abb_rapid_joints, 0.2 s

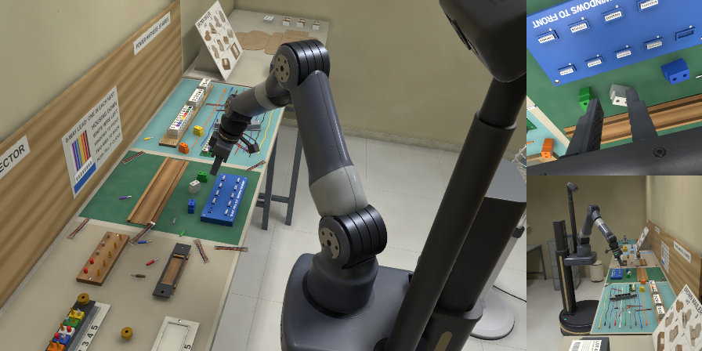R joints 50 47 80 18 43 -62, 443 -385 103, 29 -1 -96, 2 100 -1, 27. Torso joints 516. Base. Camera 175 737 922, 9 -80 -59, -98 -16 8
MoveAbsJ [50.3,47.0,79.9,18.4,43.0,-61.6], vmax, fine, tool0;
g_MoveTo 27.2;
Set_torso [516.4];
Set_base [0.0,0.0,0.0];

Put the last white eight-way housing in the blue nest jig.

MoveAbsJ [53.4,52.7,67.6,16.8,49.9,-61.9], vmax, fine, tool0;
Set_base [0.1,0.1,0.0];
